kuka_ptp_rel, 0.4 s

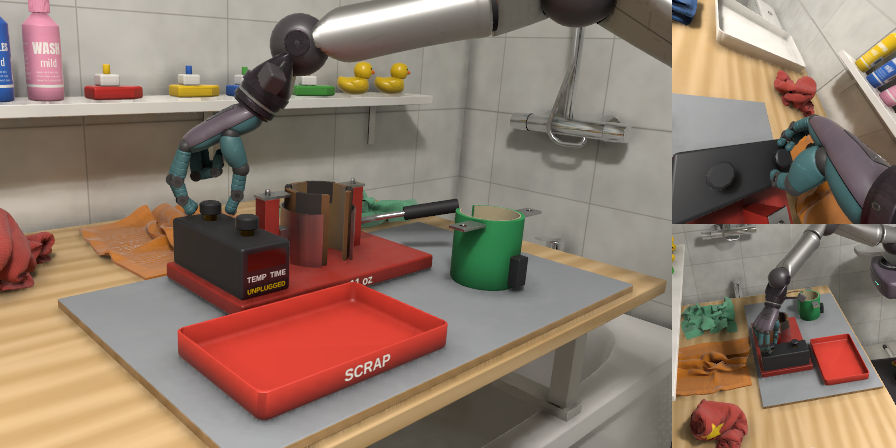R joints -13 67 50 53 -43 39 -5, 635 447 123, 0 0 -100, 56 83 0, 36, tips 15 21 124, 24 72 125, 6 72 125, -10 41 63, -22 40 57. Torso joints 685. Camera -112 792 324, 78 -57 -26, -59 -81 4

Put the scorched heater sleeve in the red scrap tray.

PTP_REL {A1 -0.05, A2 -0.06, A3 0.08, A4 -0.24, A5 0.08, A6 0.26, A7 -0.11}
GRIP(49.8)
SET_thumb({thumb_x -0.2, thumb_y -11.3, thumb_z -0.1})
SET_index({index_x 0.0, index_y 11.7, index_z -0.1})
SET_middle({middle_x 0.0, middle_y 12.2, middle_z 0.0})
SET_ring({ring_x 0.0, ring_y -0.1, ring_z 2.5})
SET_little({little_x -0.8, little_y 0.0, little_z 1.1})
